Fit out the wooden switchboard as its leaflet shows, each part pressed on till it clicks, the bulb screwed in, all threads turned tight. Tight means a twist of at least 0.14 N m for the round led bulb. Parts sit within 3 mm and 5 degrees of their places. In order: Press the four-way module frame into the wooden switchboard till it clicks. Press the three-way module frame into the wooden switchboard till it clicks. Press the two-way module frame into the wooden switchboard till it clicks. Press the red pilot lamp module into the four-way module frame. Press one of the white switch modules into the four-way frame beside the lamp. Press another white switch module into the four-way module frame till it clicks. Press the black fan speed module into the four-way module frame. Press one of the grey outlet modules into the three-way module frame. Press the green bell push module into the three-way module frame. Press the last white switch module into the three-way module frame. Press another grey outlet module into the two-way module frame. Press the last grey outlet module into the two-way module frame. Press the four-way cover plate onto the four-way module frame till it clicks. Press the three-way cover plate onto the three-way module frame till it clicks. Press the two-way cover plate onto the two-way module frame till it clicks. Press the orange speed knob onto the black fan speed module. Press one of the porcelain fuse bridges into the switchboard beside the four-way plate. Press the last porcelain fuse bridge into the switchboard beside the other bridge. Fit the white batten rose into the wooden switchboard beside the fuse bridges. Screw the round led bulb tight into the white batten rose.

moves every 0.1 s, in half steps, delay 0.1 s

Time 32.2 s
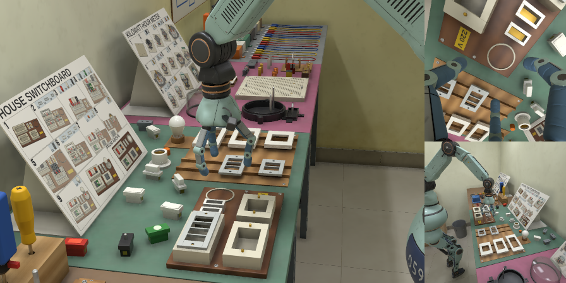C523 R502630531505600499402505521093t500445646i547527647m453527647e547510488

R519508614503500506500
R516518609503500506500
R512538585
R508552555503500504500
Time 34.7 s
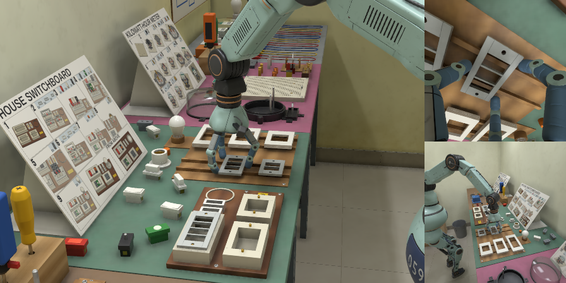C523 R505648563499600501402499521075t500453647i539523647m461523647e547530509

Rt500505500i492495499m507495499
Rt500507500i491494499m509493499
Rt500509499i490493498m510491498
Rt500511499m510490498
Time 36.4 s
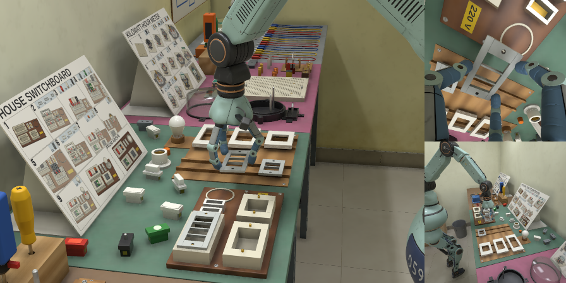C523 R506633534499600502402499521070t500454647i535521648m464521647e550508490

R503500371500502498500t500502499i498497499m502498499
R503500371t500503500i497496500m504497500
R504500375t500505500i497495500m505497500
R502500376t500508500i496494501m505495500
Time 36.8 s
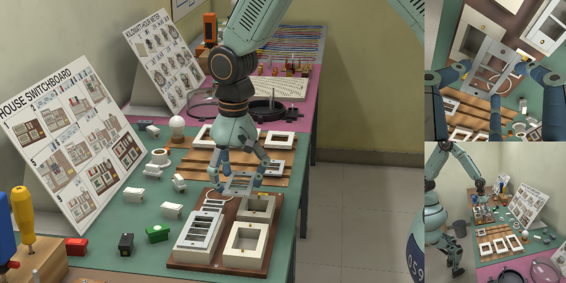C523 R508633506500600502402500522070t500452647i535521646m465521646e550500474

R502502376t500511499i496494500
R503506394t500513498m503494499
R502512412
R500522443
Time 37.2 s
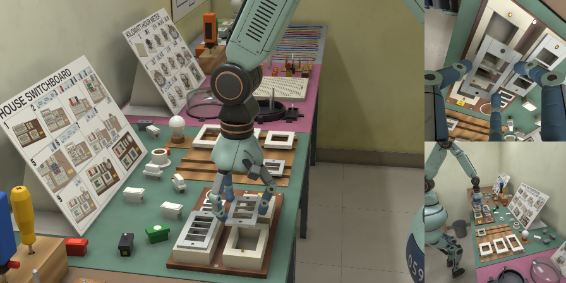C523 R509633480500600503402500522068t500454647i534520648m467521647e551497462

R499526474t500501500i500499499m499498500
R501518492t500502500i500498498m499497499
Rt500504500i500497497m499496498
Rt500506499i499495497m499495498
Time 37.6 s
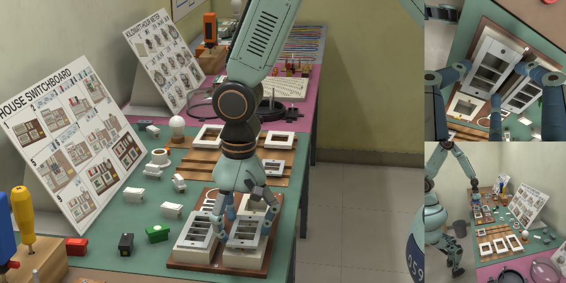C523 R509638472500600502402500522070t500453647i534521647m466521647e548498458

Rt500509499i499494498m500494498
Rt500511498i499494500m501494499
R500504500500498502500
R500506498
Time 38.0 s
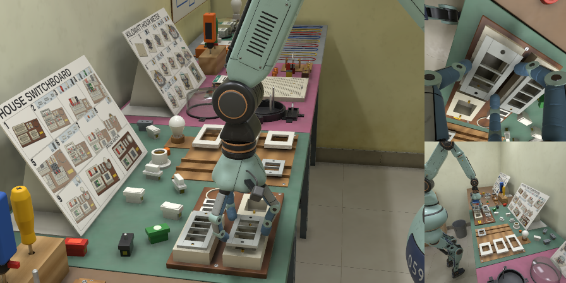C523 R509638472500600502402500522069t500453647i534520645m465520645e548498458

R500506498
R500508500
R500508500
R500506500502500500500
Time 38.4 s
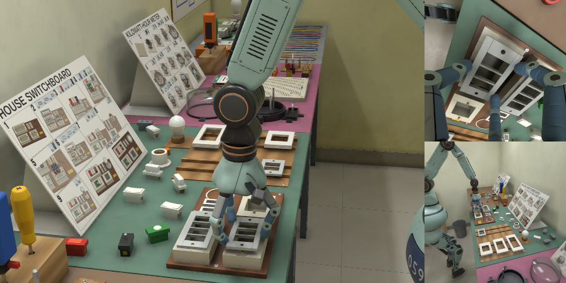C523 R509639472499600502402499521069t500453647i534521646m465520645e547499459

R500506500
R502506500
hold
R500502500
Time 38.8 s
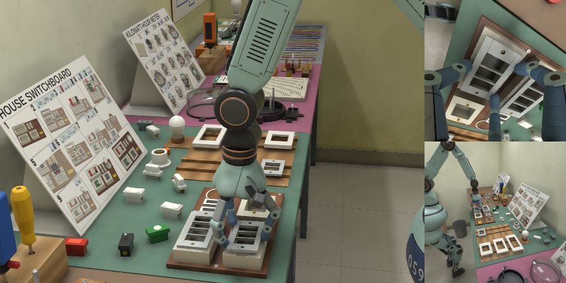C523 R509641472500600503402499521068t500453646i534521646m465519645e546500458

Rt500503500i500498501m502501502
Rt500504500i499498502m502501503
Rt500494500i509504501m491506501
Rt500488500i518509500m482510499
Rt500483499i519509499m483506498
